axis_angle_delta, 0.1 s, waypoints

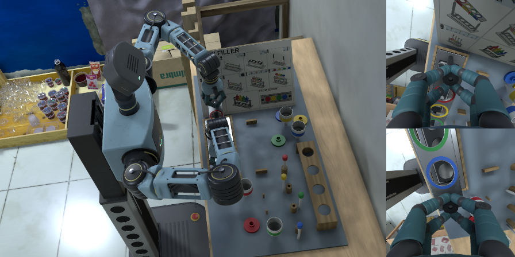R 327 -41 158, 0 0 -100, 97 -24 0, 0, tips 19 -6 129, 19 7 129, -19 6 129, -19 -6 129. L 328 269 157, 0 -1 -100, 97 26 0, 0, tips 19 6 129, 19 -6 129, -19 -7 129, -19 7 129. Base. Camera 335 -988 1601, -6 62 -79, 99 -8 -14

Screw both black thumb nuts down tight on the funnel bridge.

right position: 0.0 0.0 0.1; rotation: 0.00 0.00 -1.00 36.5; thumb: -0.1 0.9 -0.5; index: 0.0 -1.4 -0.7; middle: 0.0 -1.4 -0.8; ring: 0.0 1.5 -0.8
left position: -0.1 0.0 0.2; rotation: 0.00 -0.01 -1.00 36.7; gripper: 0.0; thumb: 0.0 -0.6 -0.3; index: 0.0 1.1 -0.5; middle: 0.0 1.2 -0.6; ring: 0.0 -1.1 -0.5
base: 0.0 -0.1 0.0
